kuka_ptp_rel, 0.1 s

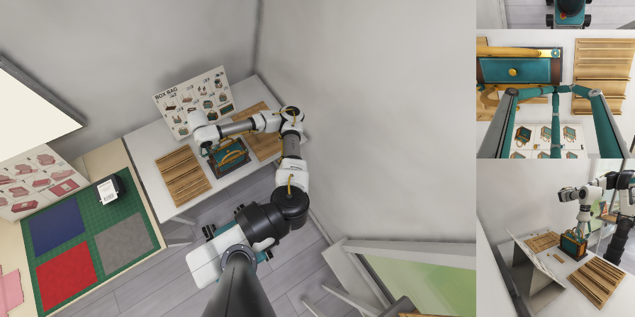R joints 68 42 -76 127 76 -99 21, 460 -106 158, 0 0 -100, 49 87 0, 6, tips 0 -10 198, 8 4 198, -8 5 198. Torso joints 432. Base. Camera 31 -35 1125, 31 -18 -93, -50 -87 0

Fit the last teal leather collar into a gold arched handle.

PTP_REL {A1 -0.18, A2 -0.09, A3 -0.17, A4 -0.16, A5 -0.31, A6 0.18, A7 -0.07}
GRIP(0.0)
